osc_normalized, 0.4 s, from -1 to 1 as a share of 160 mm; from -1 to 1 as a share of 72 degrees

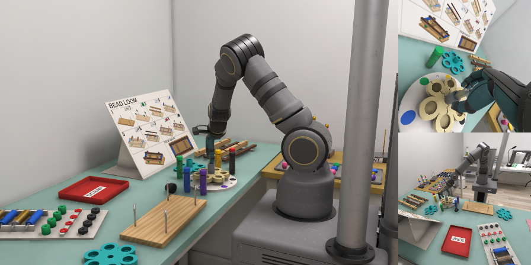R 444 -308 92, 0 0 -100, 53 -85 0, 38, tips 13 14 105, 17 64 105, 3 65 105. Base. Camera -102 894 501, 43 -87 -23, -90 -44 -1

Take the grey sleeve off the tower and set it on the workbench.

[0.003, -0.004, -0.073, 0.000, 0.000, 0.000, 0.07, 0.000, 0.000, 0.000, 0.000, 0.000, 0.000, 0.000, 0.000, 0.000, 0.000, 0.000, 0.000]
